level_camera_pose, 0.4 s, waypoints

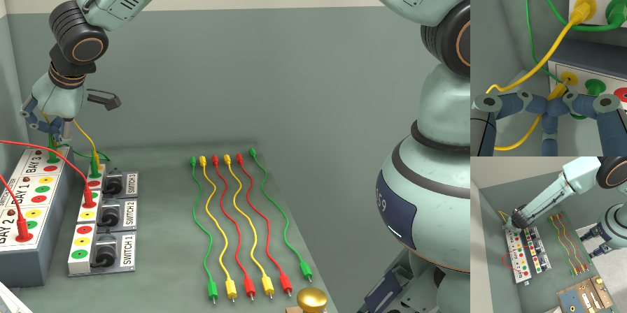R -347 377 925, -41 82 40, -40 23 -89, 1, tips 0 -9 133, 5 3 130, -8 6 133. Base. Camera 483, 0 42 91, 100 0 0
R413594481459582540460523411001t500500500i500500500m500500500 B500500500

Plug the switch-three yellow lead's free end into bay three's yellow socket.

R413595481460584537460521411000t500507495i495497496m508493493
